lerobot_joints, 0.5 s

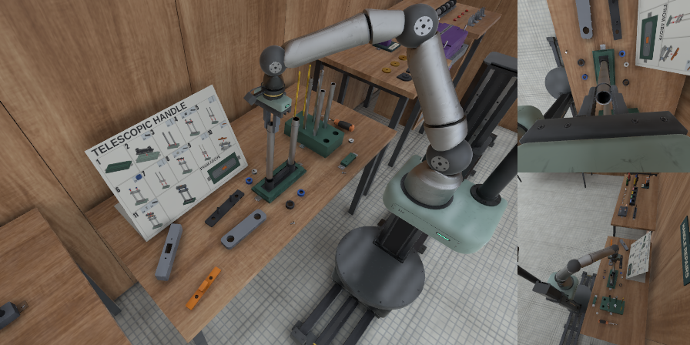R joints 93 31 48 89 -24 71 -41, 309 -461 1002, 0 0 -100, 0 -100 0, 24. Torso joints 447. Base. Camera 897 41 1633, -49 -46 -74, -69 72 0
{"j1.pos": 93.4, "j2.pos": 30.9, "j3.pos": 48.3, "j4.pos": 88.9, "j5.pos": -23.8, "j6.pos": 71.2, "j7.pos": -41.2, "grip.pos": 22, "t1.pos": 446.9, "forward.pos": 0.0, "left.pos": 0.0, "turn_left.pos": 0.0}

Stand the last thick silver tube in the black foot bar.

{"j1.pos": 93.3, "j2.pos": 31.3, "j3.pos": 47.9, "j4.pos": 89.7, "j5.pos": -24.0, "j6.pos": 70.1, "j7.pos": -41.0, "grip.pos": 13, "t1.pos": 447.7, "forward.pos": 0.0, "left.pos": 0.0, "turn_left.pos": 0.0}
